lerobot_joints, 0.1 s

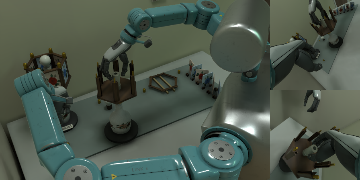R joints 114 31 -90 92 94 -60 14, 561 -56 307, 1 0 -100, 66 75 1, 35, tips 15 22 124, 24 72 125, 7 72 125. L joints 102 47 -71 81 104 -77 -25, 579 220 312, 0 0 -100, -50 87 0, 34, tips 15 -22 124, 24 -71 125, 7 -71 125. Torso joints 255. Base. Camera 2 682 927, 43 -67 -60, -86 -51 -5
{"right_j1.pos": 114.4, "right_j2.pos": 31.4, "right_j3.pos": -90.4, "right_j4.pos": 91.8, "right_j5.pos": 94.2, "right_j6.pos": -60.4, "right_j7.pos": 13.9, "right_grip.pos": 37, "right_thumb_x.pos": 15.2, "right_thumb_y.pos": 21.8, "right_thumb_z.pos": 124.2, "right_index_x.pos": 23.9, "right_index_y.pos": 72.3, "right_index_z.pos": 125.1, "right_middle_x.pos": 6.6, "right_middle_y.pos": 72.0, "right_middle_z.pos": 125.4, "left_j1.pos": 101.6, "left_j2.pos": 46.7, "left_j3.pos": -70.6, "left_j4.pos": 81.0, "left_j5.pos": 103.7, "left_j6.pos": -76.8, "left_j7.pos": -25.0, "left_grip.pos": 35, "left_thumb_x.pos": 15.5, "left_thumb_y.pos": -22.3, "left_thumb_z.pos": 124.2, "left_index_x.pos": 24.0, "left_index_y.pos": -71.4, "left_index_z.pos": 125.3, "left_middle_x.pos": 6.6, "left_middle_y.pos": -71.2, "left_middle_z.pos": 125.1, "t1.pos": 255.4, "forward.pos": 0.0, "left.pos": 0.0, "turn_left.pos": 0.0}

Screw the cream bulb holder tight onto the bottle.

{"right_j1.pos": 109.9, "right_j2.pos": 28.2, "right_j3.pos": -85.1, "right_j4.pos": 78.8, "right_j5.pos": 111.5, "right_j6.pos": -66.6, "right_j7.pos": -24.0, "right_grip.pos": 37, "right_thumb_x.pos": 14.5, "right_thumb_y.pos": 22.3, "right_thumb_z.pos": 124.2, "right_index_x.pos": 23.9, "right_index_y.pos": 72.3, "right_index_z.pos": 125.1, "right_middle_x.pos": 6.6, "right_middle_y.pos": 71.9, "right_middle_z.pos": 125.5, "left_j1.pos": 101.8, "left_j2.pos": 46.7, "left_j3.pos": -70.6, "left_j4.pos": 81.0, "left_j5.pos": 103.7, "left_j6.pos": -77.0, "left_j7.pos": -25.0, "left_grip.pos": 35, "left_thumb_x.pos": 15.6, "left_thumb_y.pos": -22.1, "left_thumb_z.pos": 124.3, "left_index_x.pos": 24.0, "left_index_y.pos": -70.8, "left_index_z.pos": 125.3, "left_middle_x.pos": 6.6, "left_middle_y.pos": -71.2, "left_middle_z.pos": 125.1, "t1.pos": 254.5, "forward.pos": 0.0, "left.pos": -0.1, "turn_left.pos": 0.0}
